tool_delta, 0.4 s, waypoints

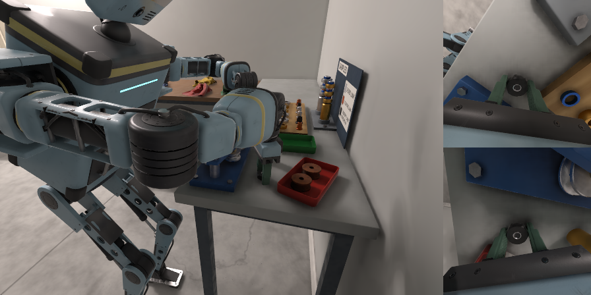R 107 362 533, 1 100 1, -14 -1 99, 38. L 89 362 874, 0 100 0, 97 0 23, 38. Base. Camera 374, -2 45 89, 100 4 0

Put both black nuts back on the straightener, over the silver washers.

R540505429499500479490 L496497448500500449490 B500500500
